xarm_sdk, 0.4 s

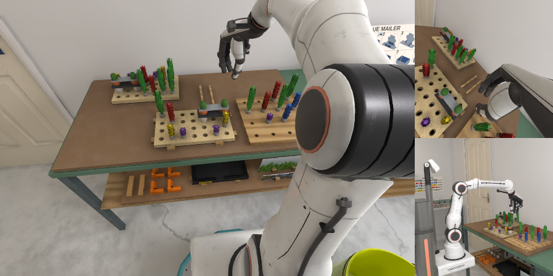R 659 -2 247, 0 0 -100, 94 35 0, 30, tips 21 41 177, 34 92 178, 9 92 178, -14 57 94, -30 55 84. Base. Camera 18 148 629, 65 -7 -76, -10 -100 0
arm.set_servo_cartesian([659.4, -2.5, 246.8, 179.9, -0.2, 110.2])
arm.set_gripper_position(188)
arm.move_thumb(20.9, 40.7, 176.6)
arm.move_index(34.1, 92.5, 178.5)
arm.move_middle(8.7, 91.8, 177.6)
arm.move_ring(-13.9, 57.0, 94.0)
arm.move_little(-30.0, 55.5, 84.1)
base.move(0.0, 0.0, 0.0)

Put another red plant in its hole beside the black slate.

arm.set_servo_cartesian([657.4, -102.6, 236.6, 180.3, 0.2, 110.1])
arm.set_gripper_position(191)
arm.move_thumb(21.0, 40.8, 176.6)
arm.move_index(34.1, 92.7, 178.5)
arm.move_middle(8.7, 92.2, 177.5)
arm.move_ring(-13.9, 57.0, 94.2)
arm.move_little(-30.2, 55.6, 83.8)
base.move(0.1, 0.1, 0.0)
